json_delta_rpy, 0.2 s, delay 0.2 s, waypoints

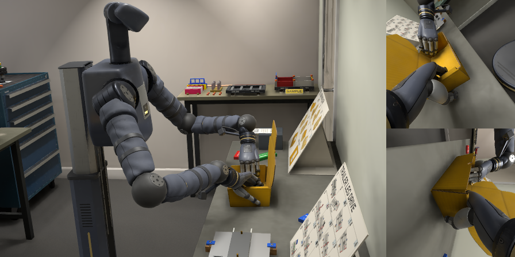R 502 -104 23, 70 -1 -71, 1 100 0, 5, tips 16 37 124, 21 57 124, 4 57 126, -13 57 122, -27 57 109. L 466 107 17, 0 -2 -100, 0 100 -2, 28, tips 15 -26 124, 21 -68 125, 4 -68 125, -12 -68 122, -27 -70 109. Base. Camera 446 -1646 736, -9 96 -28, 100 8 -6

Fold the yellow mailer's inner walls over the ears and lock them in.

{"right": {"position": {"x": 2.2, "y": -0.8, "z": -1.9}, "rotation": {"roll": 0.6, "pitch": -1.3, "yaw": 0.3}, "grip": 0.00, "thumb": {"thumb_x": 0.7, "thumb_y": 13.5, "thumb_z": -4.6}, "index": {"index_x": -0.3, "index_y": -3.1, "index_z": -1.1}, "middle": {"middle_x": 0.4, "middle_y": -4.7, "middle_z": -2.5}, "ring": {"ring_x": 0.2, "ring_y": -2.1, "ring_z": -0.8}, "little": {"little_x": -0.1, "little_y": -0.8, "little_z": -0.2}}, "left": {"position": {"x": -0.4, "y": 1.7, "z": -6.3}, "rotation": {"roll": 1.1, "pitch": 0.1, "yaw": -0.5}, "grip": 0.30, "thumb": {"thumb_x": 0.2, "thumb_y": -0.1, "thumb_z": 0.0}, "index": {"index_x": -0.1, "index_y": -1.0, "index_z": 1.1}, "middle": {"middle_x": -0.1, "middle_y": 0.3, "middle_z": 0.5}, "ring": {"ring_x": 0.0, "ring_y": 0.1, "ring_z": 0.0}, "little": {"little_x": 0.0, "little_y": 0.2, "little_z": -0.1}}, "base": {"forward": -0.2, "left": 0.0, "turn_left": 0.0}}
